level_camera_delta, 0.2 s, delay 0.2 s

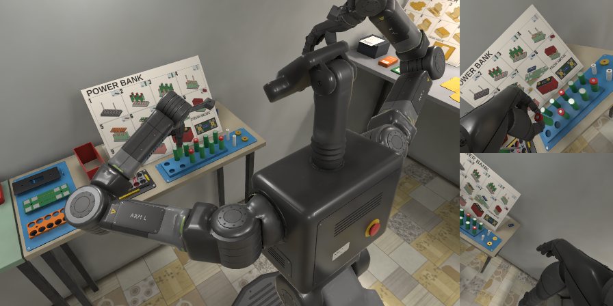R 263 422 879, 0 100 0, -56 0 83, 96, tips 15 -12 123, 21 106 124, 4 106 125, -13 107 122, -28 104 102. L -178 633 751, 0 100 0, 41 0 -91, 5, tips 15 -32 124, 16 -59 126, 7 -44 64, -10 -42 57, -22 -41 52. Base. Camera 761, -1 67 74, 100 2 0

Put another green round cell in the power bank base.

R500500500 L414467480500500500495t503485496i502515495m500499499r500500500l500499499 B500500500
